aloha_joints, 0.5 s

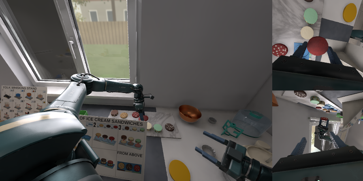R joints 59 47 -84 97 -15 27 58, 477 -26 210, 19 97 -16, -94 14 -30, 80. L joints 91 57 -110 84 -67 68 -39, 479 302 143, -9 -33 -94, -84 -48 25, 69. Torso joints 464. Base. Head 39 30. Camera 100 57 617, 67 54 -50, 63 -78 0
[1.582, 0.999, -1.911, 1.471, -1.164, 1.194, -0.685, 0.62, 1.022, 0.824, -1.465, 1.693, -0.267, 0.472, 1.018, 0.73, 0.464, 0.000, 0.000, 0.000, 0.680, 0.523]

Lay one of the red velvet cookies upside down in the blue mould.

[1.517, 0.998, -2.024, 1.462, -1.536, 1.062, -0.760, 0.60, 1.022, 0.824, -1.465, 1.693, -0.267, 0.472, 1.018, 0.73, 0.464, 0.000, 0.000, 0.000, 0.679, 0.523]
